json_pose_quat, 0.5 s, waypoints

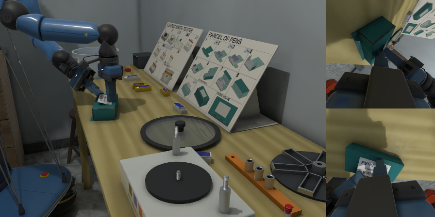R 624 -162 61, 0 -1 -100, 71 -71 0, 0. L 563 -131 64, 80 -37 -47, 55 16 82, 0. Base. Camera 991 -1143 413, -17 92 -36, 98 18 -1
{"right": {"position": [0.624, -0.162, 0.061], "rotation": [0.003, 0.924, 0.382, -0.002], "gripper": 0.000}, "left": {"position": [0.563, -0.131, 0.064], "rotation": [0.478, 0.621, 0.592, 0.191], "gripper": 0.000}, "base": [0.000, 0.000, 0.000]}

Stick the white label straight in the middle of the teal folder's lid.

{"right": {"position": [0.623, -0.162, 0.053], "rotation": [0.003, 0.924, 0.382, -0.001]}, "left": {"position": [0.564, -0.131, 0.065], "gripper": 0.008}}
